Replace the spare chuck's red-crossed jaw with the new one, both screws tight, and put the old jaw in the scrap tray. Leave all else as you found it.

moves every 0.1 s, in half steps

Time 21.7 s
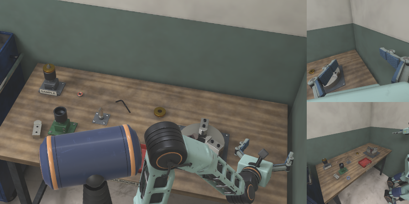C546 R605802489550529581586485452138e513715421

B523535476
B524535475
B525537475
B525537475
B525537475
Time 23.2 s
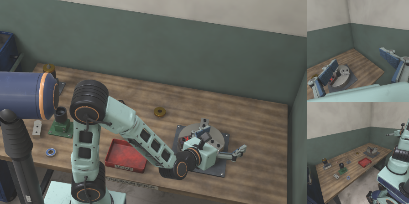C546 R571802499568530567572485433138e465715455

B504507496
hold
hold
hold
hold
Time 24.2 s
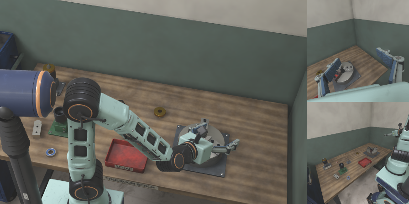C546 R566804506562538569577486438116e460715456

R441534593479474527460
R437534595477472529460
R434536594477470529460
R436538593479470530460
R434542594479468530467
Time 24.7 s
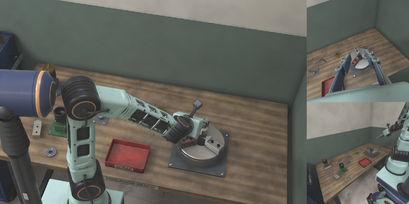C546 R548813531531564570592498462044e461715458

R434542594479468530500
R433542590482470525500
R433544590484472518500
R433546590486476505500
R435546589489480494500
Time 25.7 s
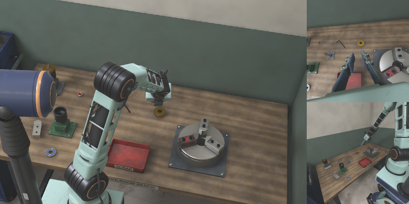C546 R512839579500583555600498504026e481722483

R436552582495482486500
R432554583495482486500
R434554582495482486500
R434556579495482486500
R435558577496482487500
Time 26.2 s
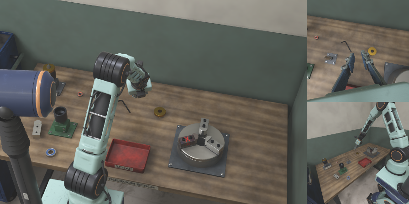C546 R494854601502586550596485522026e475731506

R434560579497480494500
R438560575497476506500
R446562562499474517500e568570552
R458562549503474527500e604578535
R479558530506480524500e602574521
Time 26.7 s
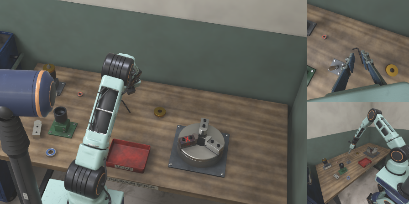C546 R477871619483587547590494543026e482749523

R494552514505488517500
R497540503504494510500
R503528500
R501514499
hold
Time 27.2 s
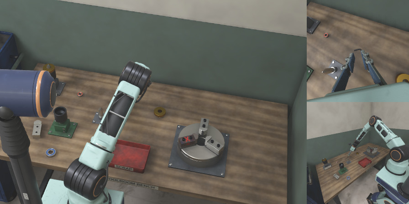C546 R476881621474584547588500548026e493759526

hold
hold
R503504503
R505508506
R508514512
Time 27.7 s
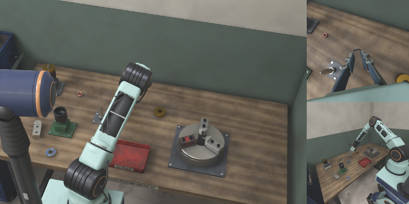C546 R477882622474584547588500548026e493760526

R511518515
R509516513
R508512509
hold
R501502501
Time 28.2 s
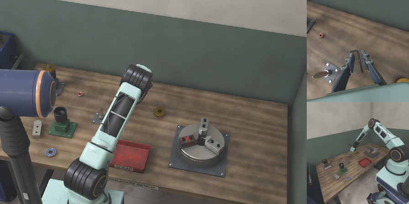C546 R478885625474584547588500548026e494764529

hold
hold
R497512500500502500491
R496524501
R496534501
R500532503
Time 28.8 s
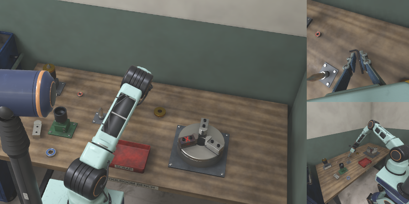C546 R478891625474584547588500548017e494768530

R500526500501502501500
R500516500
R501508499
hold
R500508500499500499500
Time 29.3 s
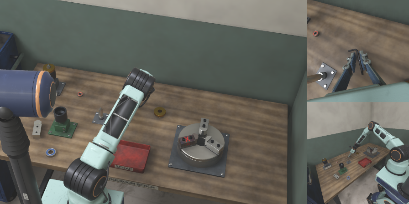C546 R478893625474583549588500547016e496771530

R500508500499500499492
hold
hold
hold
R503506500500500500497
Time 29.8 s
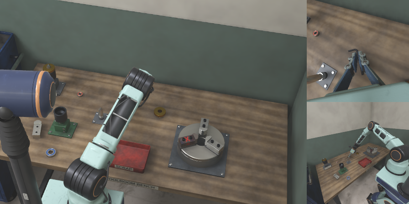C546 R477893625474584548588500547007e496771531

hold
hold
hold
R504488499500500497500
R506468497502498496500
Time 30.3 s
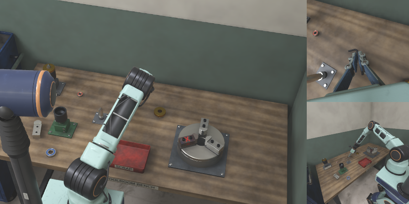C546 R478891625475584549588499547006e496770530

R511438488508490485500
R524420473513482472500
R543422455519472456500
R561434439523464439500
R569446430521462430500
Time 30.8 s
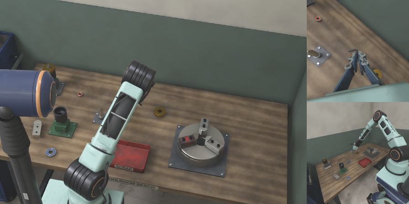C546 R489873614495581559566459563006e496751518

R573452426515462424500
R573458426502462425500
R573458423489462429500
R575458422468458440500
R576460420448456455500
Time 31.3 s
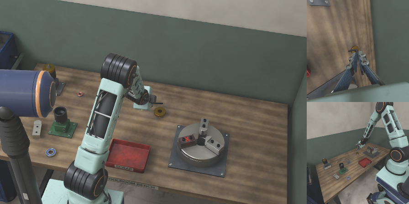C546 R507862595519579559509439579006e481734507

R575458422438452467500
R575458419433450477500
R578466416431448487500
R581476416432446494500
R582486412433442504500e562530514
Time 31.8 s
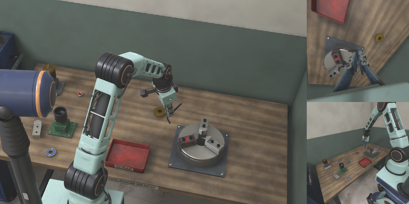C546 R530852571517598511452498588006e479730503

R581494411434442511500
R581500411440442520500
R580502412443442527500
R578508413449442536500
R572518419454444542500
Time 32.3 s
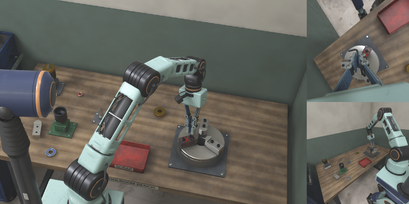C546 R551852548500594465411516543006e499745510

R560534432460452542500
R542542451470464535500
R523538471482478525500
R509526489492490512500
R500514497
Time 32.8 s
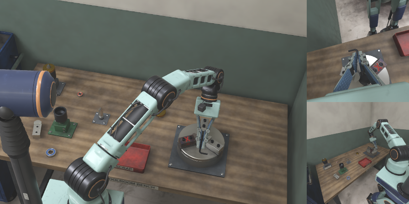C546 R559861539489584447402499519006e513766516

hold
R500500500
hold
R500502500
R499518496
R496536493
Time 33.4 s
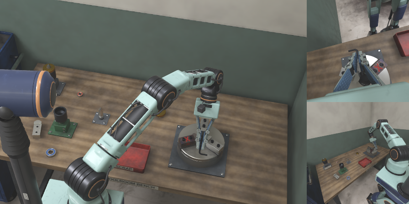C546 R559863539490584447402500519006e513767516

R497552494499502499500
R500560497
R500548500
R500526500500500500510
R500508500
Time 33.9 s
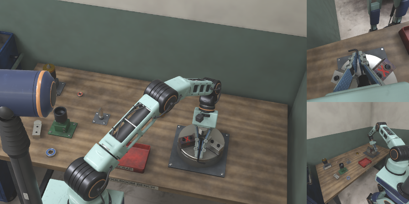C546 R559875538489584446402500520007e515773518

hold
hold
R500502500504500499518
R500498500521500497500
R500494500540500494500
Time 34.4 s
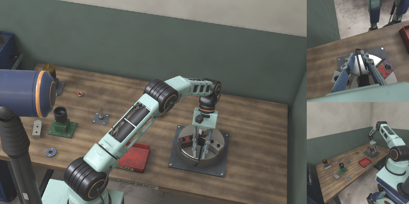C546 R559875538490587452402500520032e514768516

R500494497550500490500
R499498496552500488500
R499506496549500488500
R499512496546500491500
R500508497530500494500
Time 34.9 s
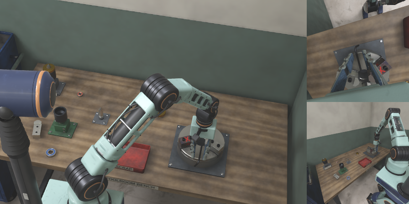C546 R558875537499600491402500520034e513745495

hold
hold
hold
hold
hold
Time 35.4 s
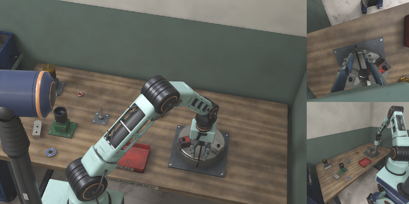C546 R558875536500600500402500520034e513744492

R497498481500502500500
R492494461500504500490
R493502468
R498516491
R503524503
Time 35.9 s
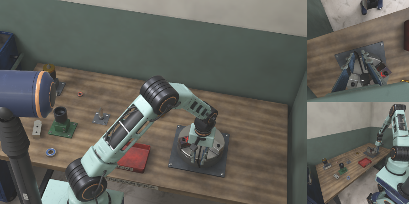C546 R557876531500600500402500522024e513742490

R503522503
R501512501
hold
hold
R500500500500500500476
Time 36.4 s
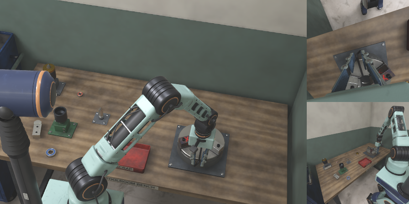C546 R557879532500600500402500522024e514744491

hold
hold
hold
hold
hold
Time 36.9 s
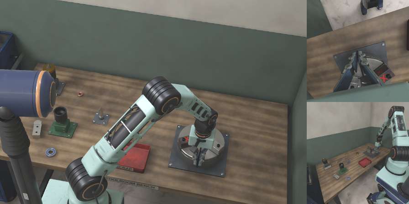C546 R557879532500600500402500522005e514744491

hold
hold
R500482500
R500462500
R501440501
R500426506501500499500
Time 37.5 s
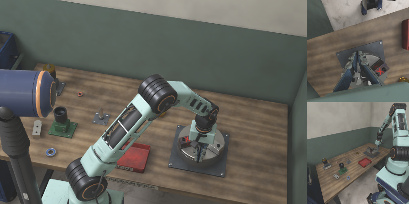C546 R558870532500600500402500522005e511740489

R499426520504500499500
R497436535510500499500
R483458547513498499500e482482484
R465478556516498497500e482482489
R449492560516498497500
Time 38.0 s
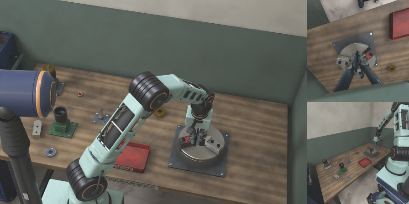C546 R552857543503599511402500521005e504733485

R446496562516498497500
R455500549513498496500
R469500534510500499500
R484498518506500500500
hold
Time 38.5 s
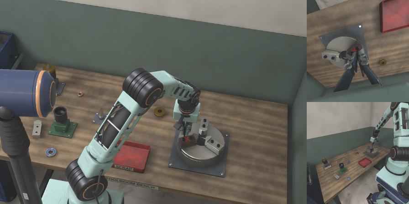C546 R543857553504598520402500520005e500731486

hold
hold
R500518500516500497500
R500532497530500494500
R502528493523500496500
R502514496
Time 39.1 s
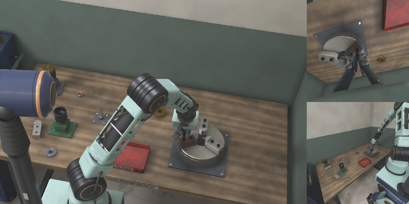C546 R543861552507595532402500520005e504731480

R496508501
R493508501
R496508498
R500508497
R500510494
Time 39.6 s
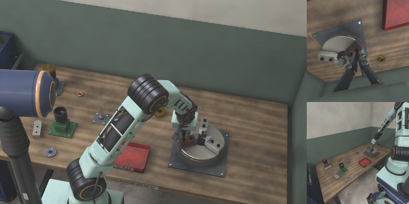C546 R543862553507594534402500520005e504731480

R499510496497500503500
R499510501484500503500
R500508508470500506500
R499510511464500508500
R499510511467500508500
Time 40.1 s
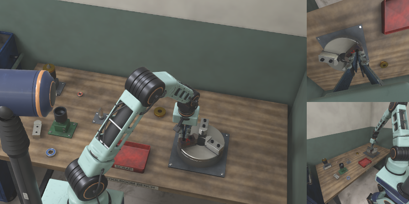C546 R543862553503599515402500520005e502734491

R501508510474500507500
R500506508481500503500
hold
hold
R500504503501500501500
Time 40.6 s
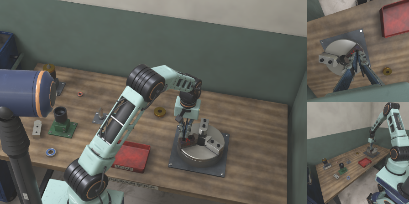C546 R543863555500600500402500520005e502739499

hold
hold
R499504501501500499511
hold
hold
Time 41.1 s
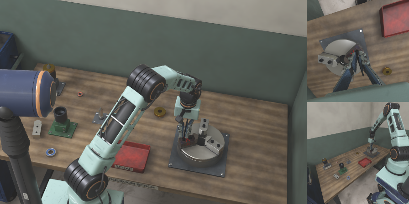C546 R543864555500600500402500519015e502739499

hold
R500494500
R500470500
R507450505
R536464524
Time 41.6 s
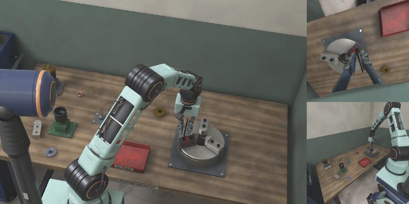C546 R544858555500600500402500520017e501737497

R560496540500500500483
R548526532
R508538517
R452528519
R414512521
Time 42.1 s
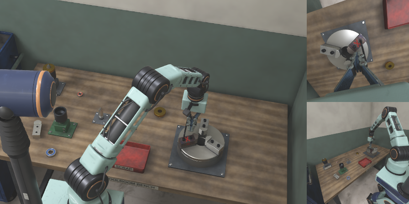C546 R548862563500600500402500519000e505744503

R403500488
R418500445
R461500412
R506500403
R552500418
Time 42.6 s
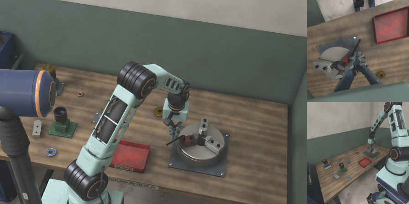C546 R533862548501600501402501519000e495732494

R586500449
R599500499
R590500546
R549500585
R503502599
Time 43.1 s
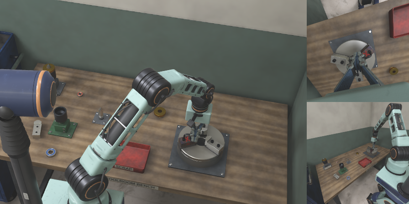C546 R554862551499600500402499520000e507741497

R454500590
R416500559
R400498509
R410498460
R445500421
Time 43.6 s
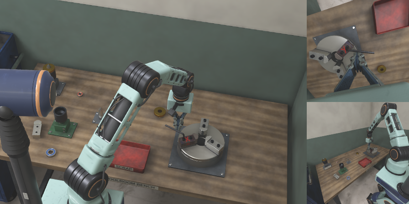C546 R534862560501600500402501519000e497737502

R487500402
R539500411e518484449
R576500434
R597502482
R595502530
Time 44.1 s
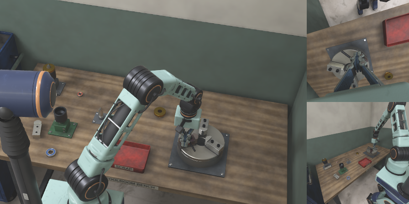C546 R546862542500600501402500520000e502735491

R564500574
R522500596
R470500598
R427500571
R405498523
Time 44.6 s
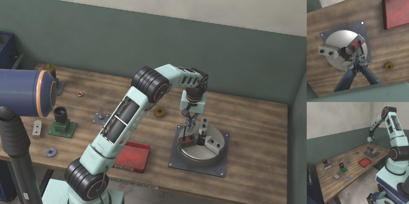C546 R546862563500600500402500519000e504744504

R403500477
R431500433
R469500406
R522500405
R563500421
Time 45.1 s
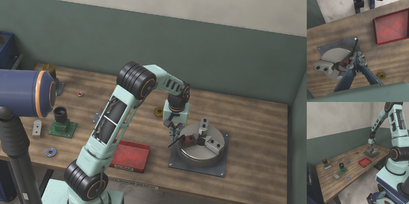C546 R534862546501600501402501520000e496732494

R591500469
R597500515
R578500559
R541500590
R488500597
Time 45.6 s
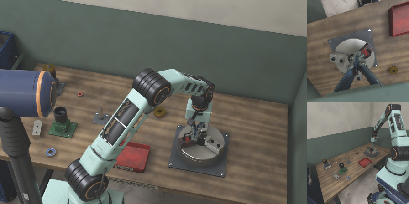C546 R554862553499600500402499520000e507742498

R443500583
R411500542
R401500503
R437498490
R478498493
